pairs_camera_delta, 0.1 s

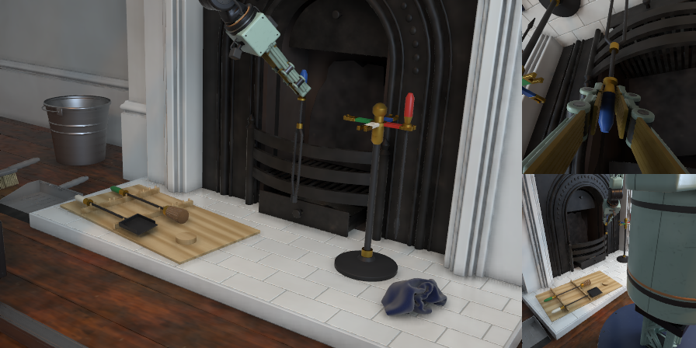R 104 -240 1729, 62 61 49, -40 -29 87, 20. Base. Camera 794, 3 -95 -30

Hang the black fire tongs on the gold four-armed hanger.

position x=+40 y=+1 z=-7 rotation rx=+1.0 ry=-7.4 rz=-3.1 grip=-9 | base forward=+0 left=+0 turn_left=+0.0
